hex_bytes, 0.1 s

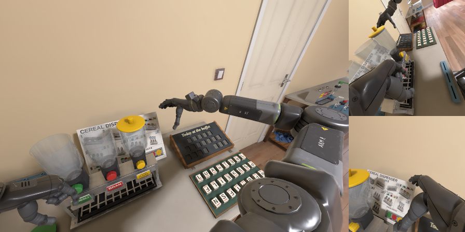R -32 332 505, -60 80 -6, -48 -30 83, 96, tips 15 -22 117, 21 116 118, 4 116 119, -13 117 116, -28 112 97. L -299 406 154, 17 98 -6, -63 7 -77, 23, tips 16 -20 124, 15 -74 125, 7 -43 74, -10 -40 66, -22 -39 59. Base. Head -41 32. Camera 677, 0 54 84, 100 -1 0

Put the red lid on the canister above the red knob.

8008008008008008000008008008008008008008008008008008008008008008007E48BF8D77E67D8872C1A800800800800800800800800800800800800800800800800800800800800
